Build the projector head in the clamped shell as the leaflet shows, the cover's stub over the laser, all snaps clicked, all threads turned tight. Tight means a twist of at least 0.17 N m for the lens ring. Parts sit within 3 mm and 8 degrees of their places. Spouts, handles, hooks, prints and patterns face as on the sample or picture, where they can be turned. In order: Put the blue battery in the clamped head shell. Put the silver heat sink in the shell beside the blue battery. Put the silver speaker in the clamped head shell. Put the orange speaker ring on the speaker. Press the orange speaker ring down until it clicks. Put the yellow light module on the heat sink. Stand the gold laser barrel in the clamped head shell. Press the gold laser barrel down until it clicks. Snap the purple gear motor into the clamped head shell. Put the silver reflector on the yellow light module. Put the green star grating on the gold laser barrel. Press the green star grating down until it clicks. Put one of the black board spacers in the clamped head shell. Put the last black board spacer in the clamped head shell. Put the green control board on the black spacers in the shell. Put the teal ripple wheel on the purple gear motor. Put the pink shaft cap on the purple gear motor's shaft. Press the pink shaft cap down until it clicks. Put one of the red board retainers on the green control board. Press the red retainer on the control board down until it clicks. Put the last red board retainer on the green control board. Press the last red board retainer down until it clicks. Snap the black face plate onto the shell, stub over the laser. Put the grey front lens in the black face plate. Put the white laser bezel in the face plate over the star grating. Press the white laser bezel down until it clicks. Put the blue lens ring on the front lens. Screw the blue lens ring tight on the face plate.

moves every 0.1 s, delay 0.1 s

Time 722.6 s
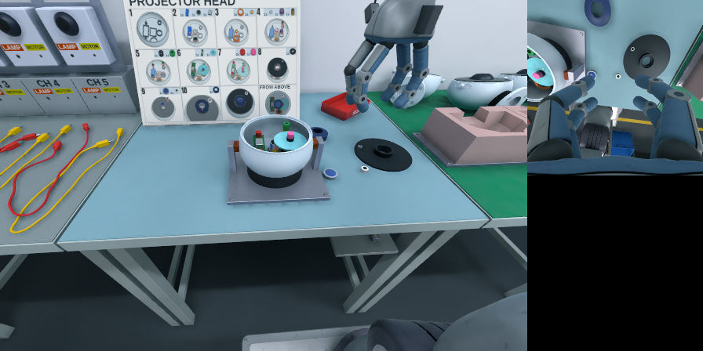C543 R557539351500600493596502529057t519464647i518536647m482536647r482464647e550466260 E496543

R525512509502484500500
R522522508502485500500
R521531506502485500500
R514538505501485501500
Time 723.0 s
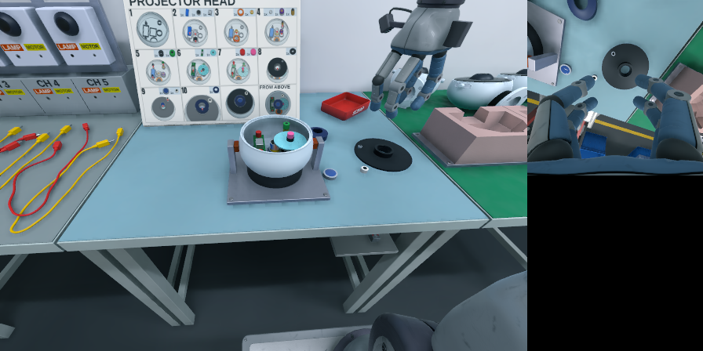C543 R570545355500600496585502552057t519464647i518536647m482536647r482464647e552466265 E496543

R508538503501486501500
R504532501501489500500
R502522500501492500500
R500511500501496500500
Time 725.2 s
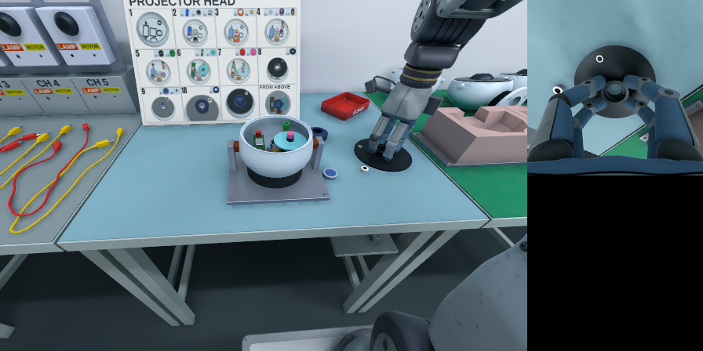C543 R574572357500600499570501571026t519479645i518521645m482521646r482478645e554467274 E496543

Ri500505501m500506501r500495502
Rt500495502i500506502m500507502r500494503
Rt500501501i500499501m500499501r500500501
Rt500506500i500496500m500495500r500505500
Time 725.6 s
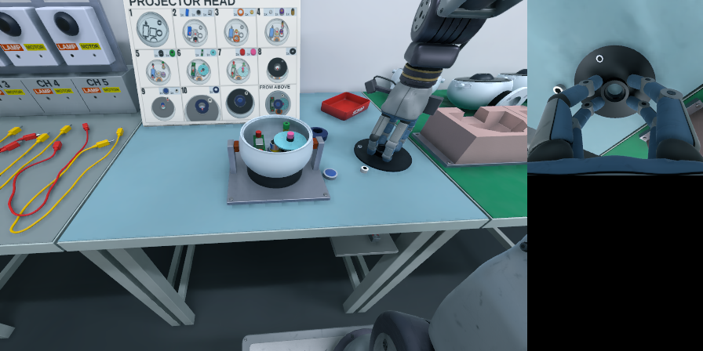C543 R574572357500600499570501571035t519474647i518526647m482526647r482475647e554467274 E496543

Ri500495500r500506500
Rt500505499i500494499m500494499r500506499
Rt500506498i500493498m500492498r500508498
Rt500511496i500487495m500486495r500514494
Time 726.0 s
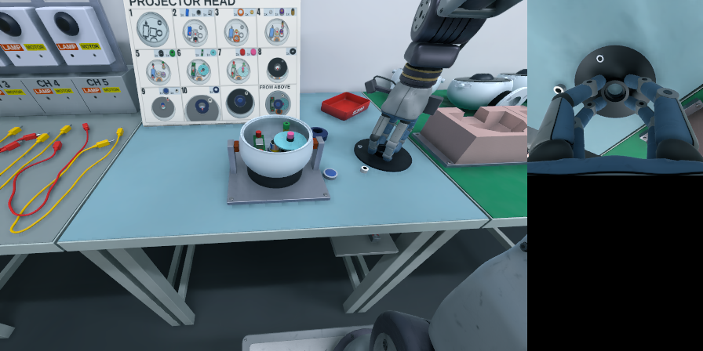C543 R574572357500600499570501571023t519480647i518520646m482520646r482480647e554467274 E496543

Rt500510496
Rr500512495
Rr500511496
R500499500
R500494500
R499487500
R495482499
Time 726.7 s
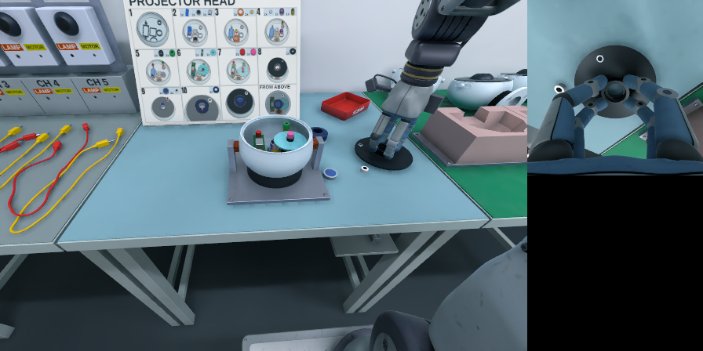C543 R574570357500600499570501571021t519482646i518519646m482519646r482481646e554467273 E496543

R491480498501501500500
R489481497500508500500t499509497i500487496m500486495r500513496
R486482496500515500500t499510496i500485494m500484494r500515494
R478479495500522500500t499512496i500483494m500482493r500517494
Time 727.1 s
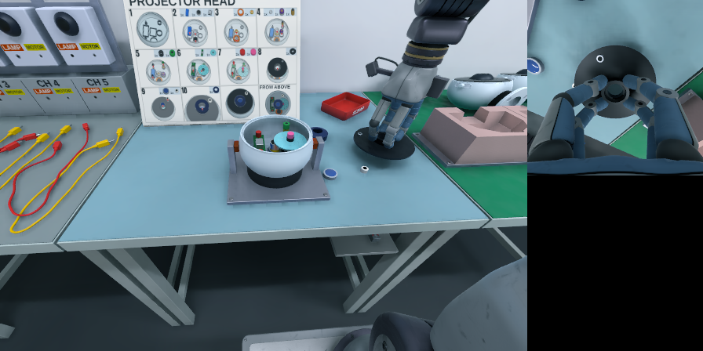C543 R569561355500600500578500563020t519482646i518519646m482519646r482482646e552466267 E496543

R471472493500527500500
R465466492500530500500
R461464491500531501500t500511495
R459467490500533501500
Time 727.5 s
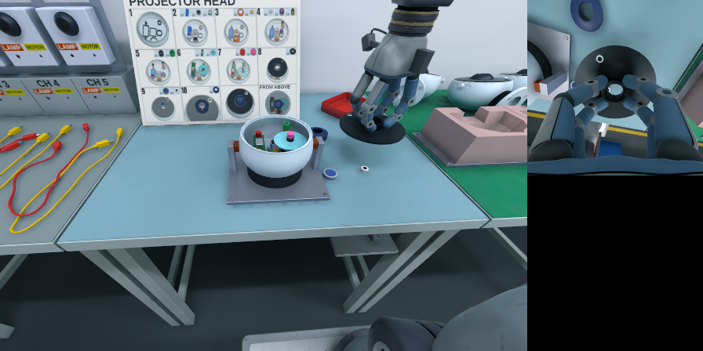C543 R557549353500600500596500530020t519482646i518518646m482519646r482482646e550466261 E496543

R457471490500535500500t500510496i500485494m500484494r500515494
R455478489500534500500
R453487489500532501500t499511496i500483494m500483494r500516494
R451496489500532501500
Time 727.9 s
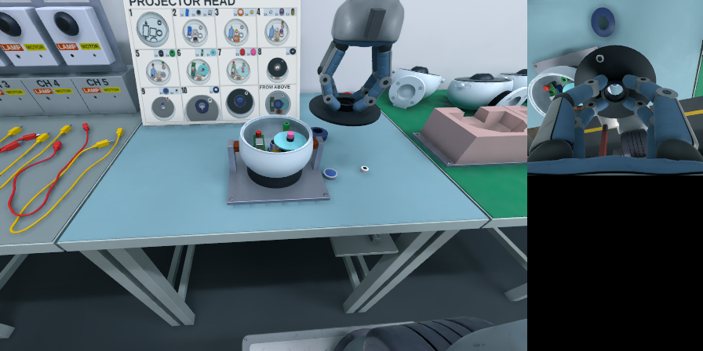C543 R535538347501600500597499474020t519483646i518518646m482519646r482482646e550465253 E496543

R451503489500532501500
R457506490499531501500
R466507492499528501500
R476507494500520501500
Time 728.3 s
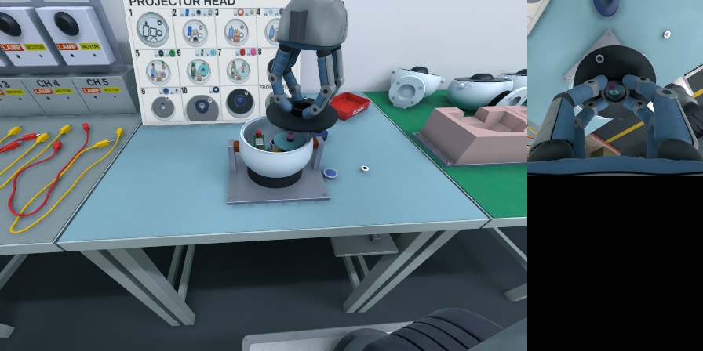C543 R518540343501600500579499438020t519482646i518518646m482519646r482482646e550465254 E496543

R482507496500512501500
R485510497500506501500
R487512497
R492508498
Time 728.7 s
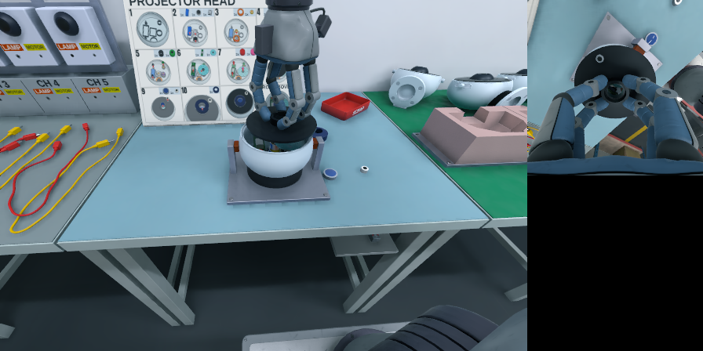C543 R509544341500600500567500426020t519482646i518518646m482519646r482482646e549466256 E496543

R497504500500500500500
hold
hold
hold
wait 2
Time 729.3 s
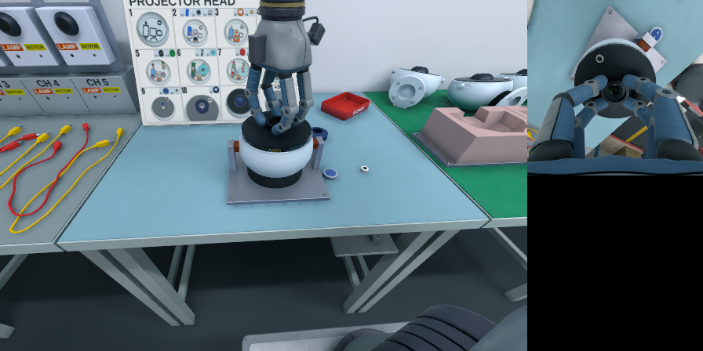C543 R508545341500600500567500426020t519482646i518518646m482519646r482482646e549466256 E496543

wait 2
R500500499
R500502499
R500504500
R500505500
R500504500
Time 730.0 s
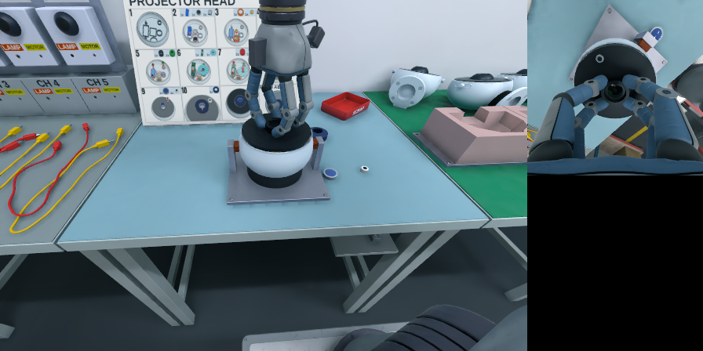C543 R508547341500600500567500426020t519482646i518518646m482519646r482482646e549466256 E496543

hold
R500500500
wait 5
Ri501483493m501482493r501517494
Rt499513495i501480492m501480492r501519493
R500501500i501480491m501480491r501519492
R500503500i501480491m501480491r501519492
R500505500i501480491m501480491r501519492
R500507500
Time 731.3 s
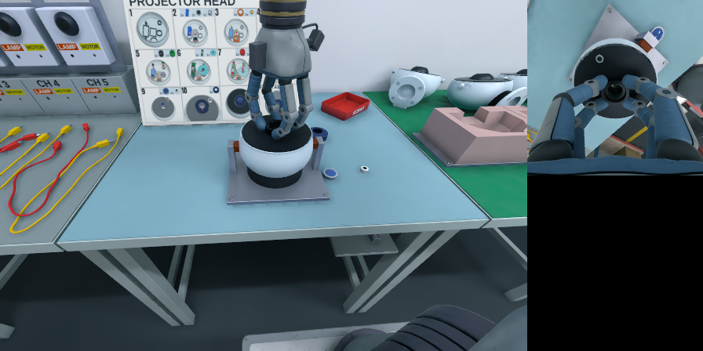C543 R508547341500600500567500426019t519483646i518518645m482518645r482482646e548466256 E496543

R500510500
R500512500
R500514500t500513495i500481493m500480493r500520492
R500516500
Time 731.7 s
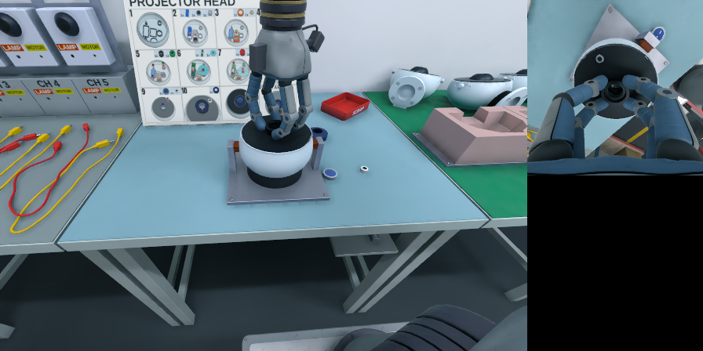C543 R508548341500600501567501426019t519483646i518518645m482518645r482482645e549466256 E496543

R500518499
R500520499
R500500500
hold
hold
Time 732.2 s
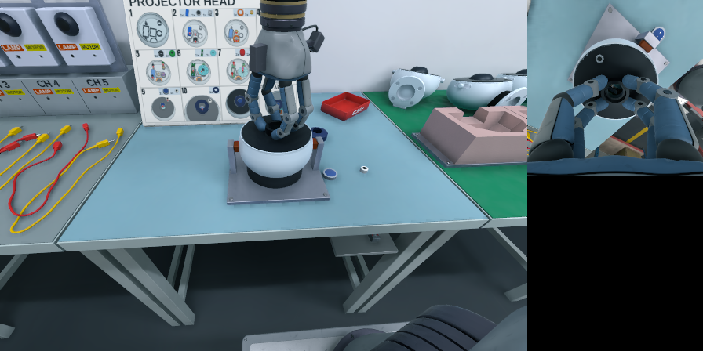C543 R508548341500600500568500426019t519483646i518518645m482518645r482482645e548466256 E496543

hold
hold
hold
R500500500
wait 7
R500501500t499509497i500486495m500486495r500514495
R500501500500501500500t500503499i500496499m500496499r500504499
R500501500500500500500t500499500i500501500m500501500r500499500
hold
Rt500499500
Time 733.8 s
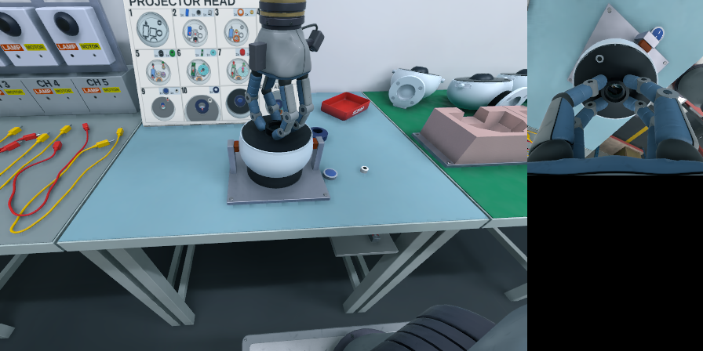C543 R508548341500600500568500426022t519481646i518520646m482520646r482480646e548466256 E496543

Ri500501500m500501500r500499500
Rt500497500i500503500m500503500r500497500
Rt500493500i500507500m500507500r500493500
Rt499491501i500508501m500508501r500492501
Rt499491501i500509501m500508501r500492501
R500497500t499493500i500507501m500507501r500493501
R500491499t499496500i500506501m500506501
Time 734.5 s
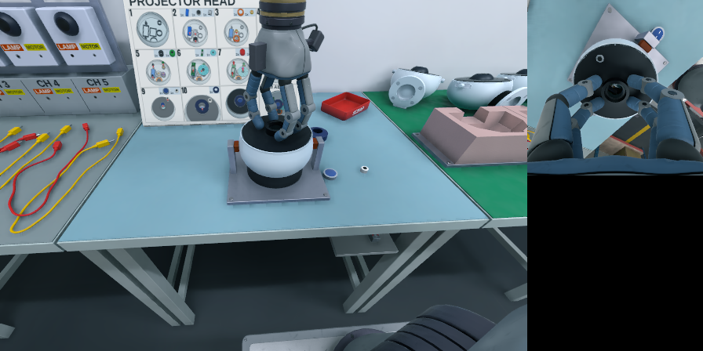C543 R508548341500600500568500426037t519473646i518526646m482526646r482474646e548466256 E496543

R500484500t500502500i500498500m500498500r500502500
R500482500t500513498i500483496m500483496r500517496
R500488500t500502500i500497500m500497500r500503500
R500495500t500505499i500493499m500493499r500507499
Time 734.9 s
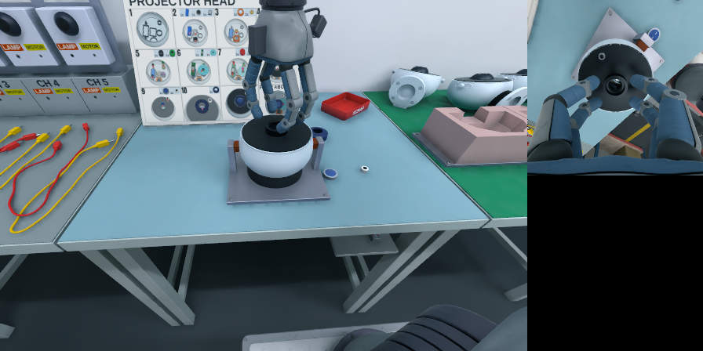C543 R508542341500600500568500426037t518473646i518526646m482526646r482474646e549466255 E496543

Rt500496501i500506502m500506502r500494502
hold
Rm500505501r500495501
hold
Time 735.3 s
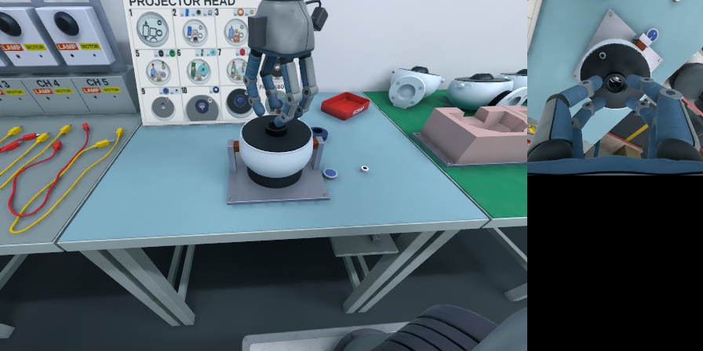C543 R508541341500600500568500426034t518474646i518525646m482524646r482476646e549465255 E496543

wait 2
Rt500497501i500503501m500503501r500497501
Rt500486504i500514503m500514503r500486503
Rt500470504i500530504m500530504r500470504
Rt500462501i500540500m500540500r500460500
